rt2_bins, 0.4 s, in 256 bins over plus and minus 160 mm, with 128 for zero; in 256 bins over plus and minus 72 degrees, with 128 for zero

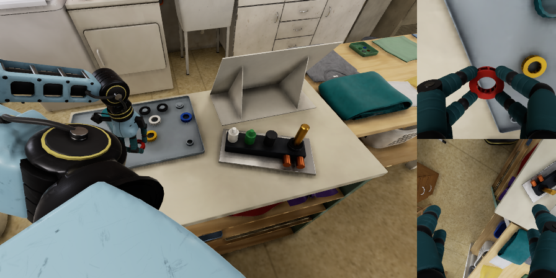R 540 -178 488, 0 0 -100, 0 100 0, 112, tips 19 -66 131, 19 66 131, -19 66 131, -19 -66 131. L 201 483 88, 0 0 -100, 75 67 0, 21, tips 19 18 130, 19 -19 130, -19 -19 130, -19 19 130. Base. Head 46 52. Camera 104 56 598, 43 44 -79, 72 -69 0

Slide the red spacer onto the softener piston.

0 128 128 128 128 128 128 0 128 128 128 128 128 128 128 128 128 128 128 128 191 73 145 128 128 128 242 128 128 128 128 128 128 128 128 128 128 128 128 128 128 128 128 128
